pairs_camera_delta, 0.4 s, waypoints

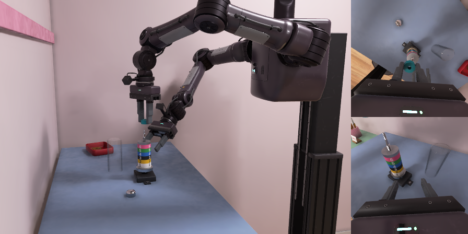R -99 117 1323, -49 68 -54, -80 -11 59, 62. L -108 9 1190, 0 98 18, -75 -12 65, 31. Base. Camera 452, 1 -98 -18

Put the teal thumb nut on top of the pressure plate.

R: position x=-70 y=-1 z=+27 rotation rx=+0.2 ry=+11.8 rz=+2.0 grip=+18 | L: position x=-7 y=+16 z=+17 rotation rx=+0.3 ry=-4.7 rz=-0.8 grip=-30 | base forward=+0 left=+0 turn_left=+0.0
